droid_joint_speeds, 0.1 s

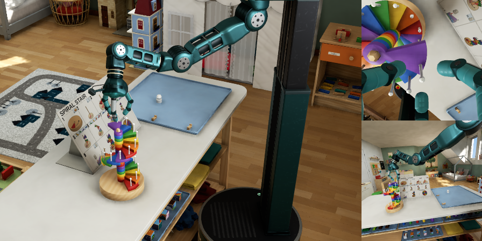R joints -21 61 54 33 -94 125, 618 264 308, 0 -5 -100, -11 -99 5, 46, tips 0 -31 152, 27 15 152, -27 16 153. Torso joints 704. Base. Camera 441 1986 1327, -3 -85 -52, -100 4 1

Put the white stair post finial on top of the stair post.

[0.10, 0.13, 0.20, 0.06, -0.33, 0.11, 0.69, 0.000, 0.000, 0.000, 0.000, 0.000, 0.000, 0.000, 0.000, 0.000, 0.000, 0.000, 0.000, 0.00]
